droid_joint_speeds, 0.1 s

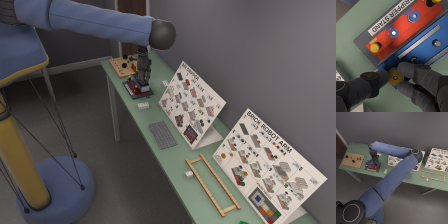R joints 80 51 -102 112 -74 -14 119, 641 -296 99, 0 0 -100, 86 51 0, 12, tips 0 -15 175, 15 18 177, -15 20 178. Torso joints 912. Base. Camera -207 -1364 1004, 54 54 -65, 73 -69 4

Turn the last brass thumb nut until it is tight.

[-0.02, -0.02, 0.02, -0.01, -0.06, -0.01, 0.37, 1.00, 0.000, 0.000, 0.000, 0.000, 0.000, 0.000, 0.000, 0.000, 0.000, 0.001, 0.000, 0.000, 0.00]
